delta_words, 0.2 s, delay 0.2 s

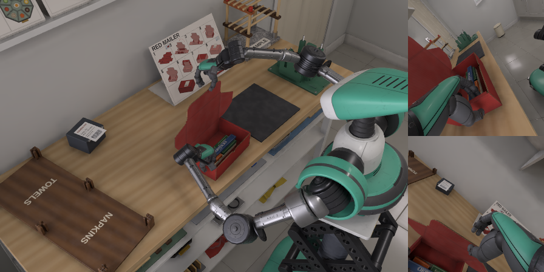R 9 996 1244, -4 100 3, -80 -5 60, 28, tips 15 26 124, 23 68 125, 7 69 125, -10 40 66, -21 39 60. L 17 1267 1078, 8 99 12, -53 14 -83, 28, tips 15 -25 124, 24 -69 125, 7 -68 125, -10 -40 66, -21 -39 60. Base. Camera 1330, 0 71 70, 100 0 0

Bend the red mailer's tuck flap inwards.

R right 0t500500500i500501500m500500500r500501500l500500500 L right 0 close 12t500494500i500507500m500507500r500500500l501500500 B500500500
